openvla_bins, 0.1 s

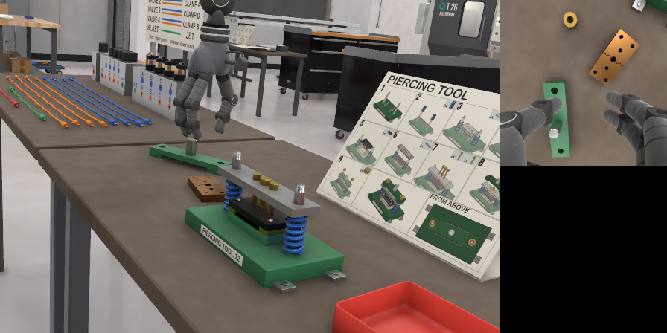R -93 -87 1189, -11 96 26, -61 14 -78, 64, tips 0 -44 176, 15 42 178, -15 42 178. Base. Camera 360, 10 -96 -27

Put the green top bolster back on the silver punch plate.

122 127 145 129 125 126 108 128 128 128 128 128 128 128 128 128 128 128 128
